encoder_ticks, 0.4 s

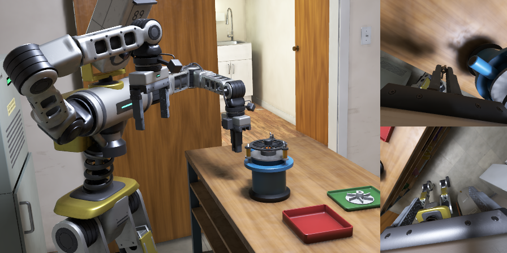R joints 144 48 -104 119 -47 97 -111, 295 -171 1224, 0 0 -100, 0 -100 0, 110. L joints 104 91 -108 129 -93 87 94, 303 360 987, 0 0 -100, 83 -55 0, 13. Torso joints 461. Base. Camera 894 -1154 1497, -44 86 -25, 90 44 -6
3681,2596,865,3402,1518,3152,786,110,3229,3088,819,3514,993,3036,3117,13,461,0,0,2048

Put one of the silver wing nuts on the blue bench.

3682,2596,865,3400,1519,3154,786,110,3155,3168,685,3475,859,2871,3025,0,460,0,0,2048
